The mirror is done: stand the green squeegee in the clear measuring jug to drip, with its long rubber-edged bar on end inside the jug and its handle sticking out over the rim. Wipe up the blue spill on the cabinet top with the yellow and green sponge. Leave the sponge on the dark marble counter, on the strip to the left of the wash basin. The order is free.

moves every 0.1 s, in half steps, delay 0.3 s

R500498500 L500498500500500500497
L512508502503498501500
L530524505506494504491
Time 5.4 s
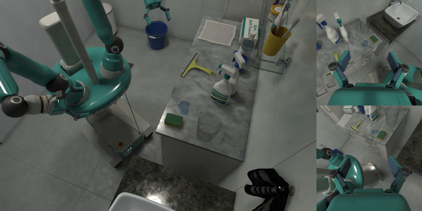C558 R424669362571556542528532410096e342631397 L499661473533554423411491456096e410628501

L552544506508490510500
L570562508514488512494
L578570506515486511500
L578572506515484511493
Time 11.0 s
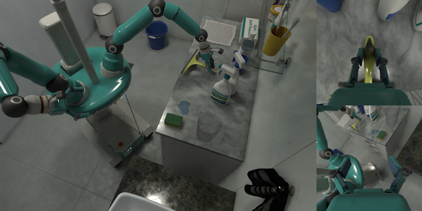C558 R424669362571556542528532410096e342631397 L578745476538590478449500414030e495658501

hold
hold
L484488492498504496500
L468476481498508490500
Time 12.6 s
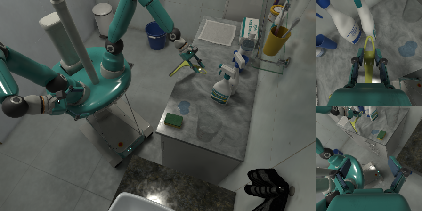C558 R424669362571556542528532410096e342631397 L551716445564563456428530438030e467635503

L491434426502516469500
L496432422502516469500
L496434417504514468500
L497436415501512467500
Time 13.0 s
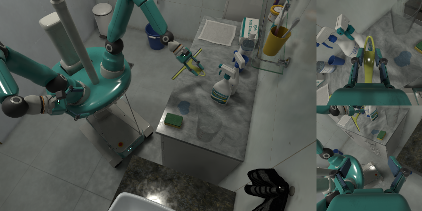C558 R424669362571556542528532410096e342631397 L548702429572548449430548447030e464633501

L501436415502512469500
L501438413503510471500
L502442410501508471500
L502446410500508470500
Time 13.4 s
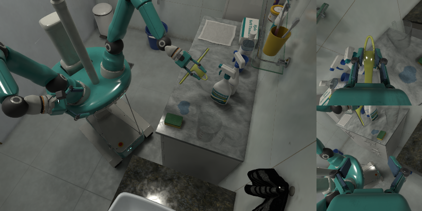C558 R424669362571556542528532410096e342631397 L548688410576531443439565455030e467634494

L501452409501508471500
L502458406499506472500
L501464402499504472500
L502472400499502472500
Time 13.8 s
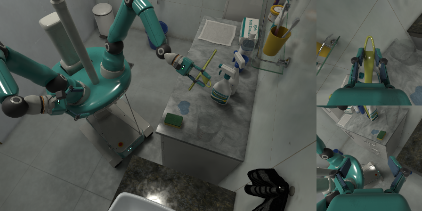C558 R424669362571556542528532410096e342631397 L548677390578515439453578459030e471637482

L502484400499502472500
L502494402499502472500
L503506408499502472500
L503516419498500475500
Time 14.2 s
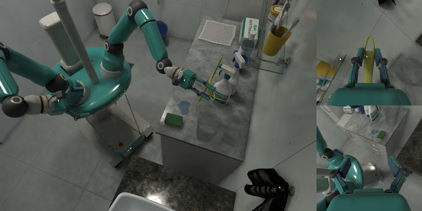C558 R424669362571556542528532410096e342631397 L549671365578497437471587460030e475644464

L503520438499500481500
L502516462499500487500
L500508485
hold
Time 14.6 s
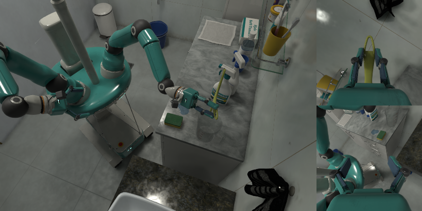C558 R424669362571556542528532410096e342631397 L550674349577485438485590459030e478656447

hold
L499520498
L500546496499500498500
L499568492
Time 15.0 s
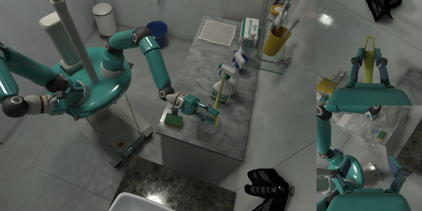C558 R424669362571556542528532410096e342631397 L550676347576483438487590459030e479658445

L496580491
L497584493
L497582493
L497580493
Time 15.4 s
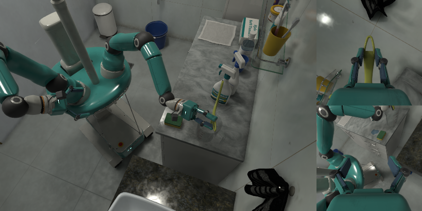C558 R424669362571556542528532410096e342631397 L549690346576482438488590459030e481666440

L495574493
L497556497
L497538499
L500526500
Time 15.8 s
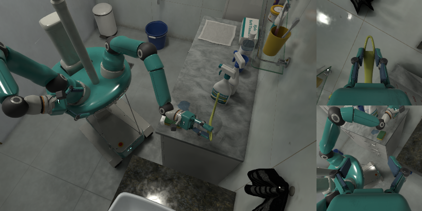C558 R424669362571556542528532410096e342631397 L549710344576482438488590459030e484677435

L500520500
L498510501
hold
hold
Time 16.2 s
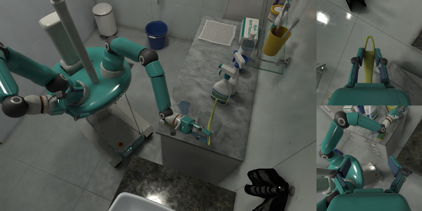C558 R424669362571556542528532410096e342631397 L549716343576482438488590459030e485682433

hold
L501500502498500501526
hold
hold
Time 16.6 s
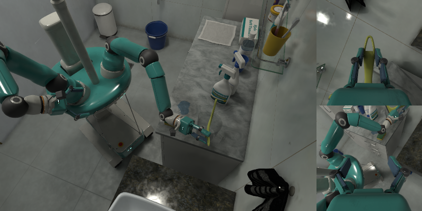C558 R424669362571556542528532410096e342631397 L549716343576481438488590459030e485682433

hold
hold
hold
hold
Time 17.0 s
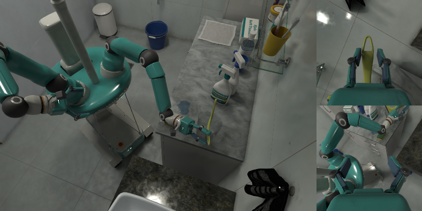C558 R424669362571556542528532410096e342631397 L549716343576481438488590458055e485683433

hold
L482500514
L463504531501498502500
L450508542499496507503
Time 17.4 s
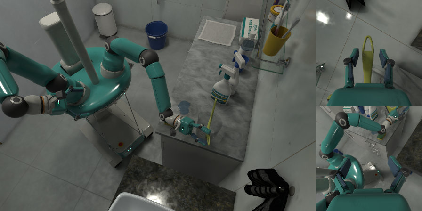C558 R424669362571556542528532410096e342631397 L549716343576481438488590458056e485682433

L447510546495492515506
L455508538494488522500
L465506532493484529506
L473504529491484532500
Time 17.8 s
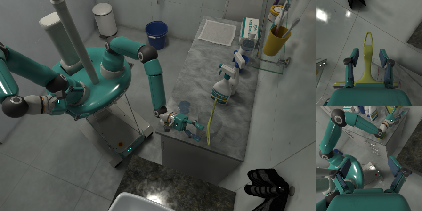C558 R424669362571556542528532410096e342631397 L539719352579485440484588456060e483675435

L477504527493484531505
L478506526493482531500
L478506526491482530504
L477508527491482530500
